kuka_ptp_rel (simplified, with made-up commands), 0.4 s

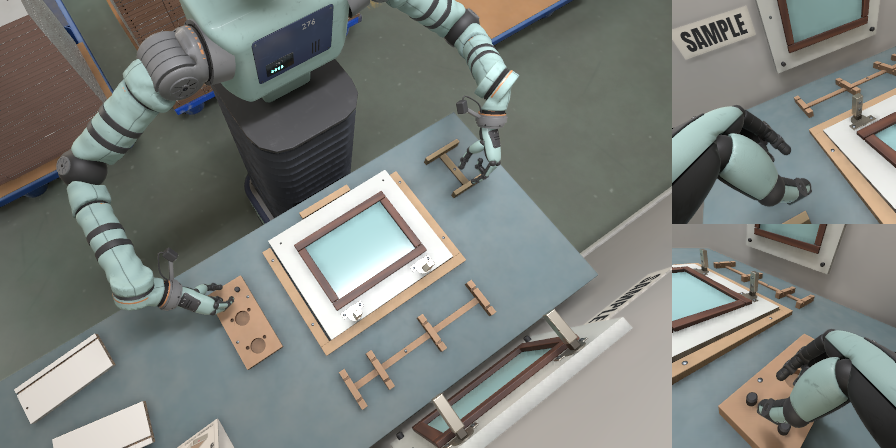R joints -4 62 6 96 122 -70 5, 390 -402 67, -13 53 -84, 97 25 0, 15, tips 13 20 105, 13 59 105, 6 37 63. L joints 22 48 -8 117 80 -83 69, 480 222 151, 0 -49 -87, -100 0 0, 19, tips 12 -17 105, 13 -61 105, 6 -37 62. Torso joints 277. Base. Camera 681 -288 1027, -29 19 -94, 55 83 0

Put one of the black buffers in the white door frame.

R: PTP_REL {A1 -0.07, A2 -1.43, A3 -1.09, A4 0.53, A5 -2.03, A6 1.27, A7 -0.25}
